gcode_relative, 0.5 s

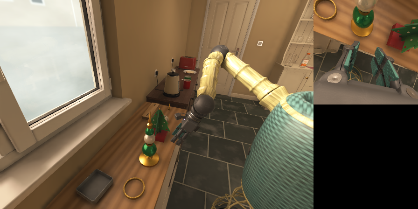R 510 104 162, 38 17 -91, 40 -92 0, 42. Camera 264 637 665, 51 -71 -48, -80 -60 4

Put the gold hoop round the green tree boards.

G91 G1 X-7.4 Y114.7 Z-29.6 A0.0 B-0.9 C2.5 S111.8
